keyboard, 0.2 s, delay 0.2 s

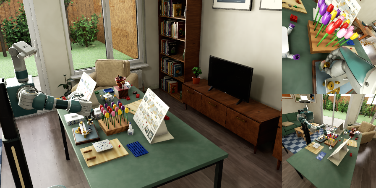R -447 941 1782, -2 100 1, 97 2 -22, 15, tips 12 30 124, 24 61 125, 6 60 125, -9 41 59, -22 41 53. Base. Camera 1787, -1 38 92, 100 4 0

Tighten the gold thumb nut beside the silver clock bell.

> q23 z4 thumb 0 -1 0 middle 0 2 0
